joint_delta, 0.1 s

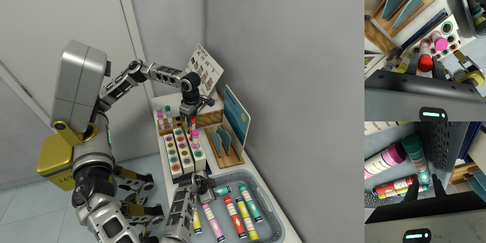R joints 109 70 -125 126 53 -57 -100, 450 -284 72, 54 0 -84, 16 98 10, 34. L joints 117 2 -101 66 119 -93 2, 469 -29 258, 0 0 -100, -86 -51 0, 31. Torso joints 375. Base. Camera 257 -520 791, 23 67 -70, 92 -39 -8

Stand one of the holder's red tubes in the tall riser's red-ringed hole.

R438495522488456513519500 L481507492525486524511470
